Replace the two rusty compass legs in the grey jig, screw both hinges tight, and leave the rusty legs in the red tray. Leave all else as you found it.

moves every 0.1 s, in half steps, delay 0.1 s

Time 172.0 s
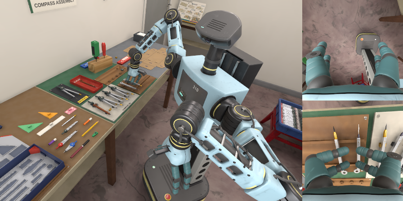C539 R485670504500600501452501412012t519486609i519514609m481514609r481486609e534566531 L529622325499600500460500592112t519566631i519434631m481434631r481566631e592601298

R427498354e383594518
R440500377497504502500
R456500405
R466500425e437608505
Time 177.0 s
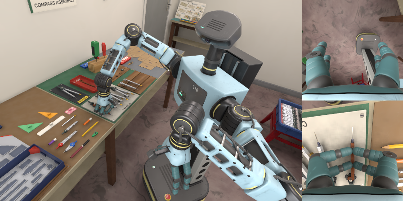C539 R453678440500600500447500415000t519492607i519507607m481508608r481492608e484581496 L529622325499600500460500592112t519566631i519434631m481434631r481566631e593601298

R501482502t500502499i500497498r500505497
R503476501t500503498i500496497m500495496
R503472501m500495497
R501472502
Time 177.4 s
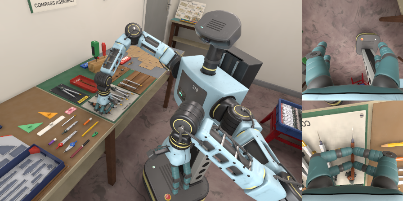C539 R453675440500600500447500415000t519493608i519507607m481508608r481492608e485580497 L529622325499600500460500592112t519566631i519434631m481434631r481566631e593601298

R501476502
R501484502
hold
hold
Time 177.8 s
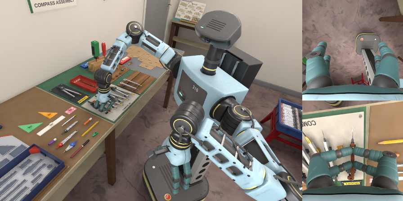C539 R453672440500600500447500415000t519493608i519507607m481508608r481492608e486579498 L529622325499600500460500592112t519566631i519434631m481434631r481566631e593601298

hold
R495494510
R488488522
R472476544500498500500t500502499i500497498m500496497
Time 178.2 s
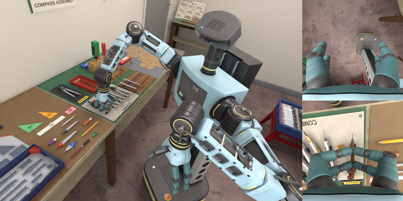C539 R453671441500600500447500415000t519493608i519507607m481508608r481492608e486579499 L529622325499600500460500592112t519566631i519434631m481434631r481566631e593601298

R457466566501496502500
R439456594501494502500r500504497
R428454613501494502500
R417458627500494500500m500496498
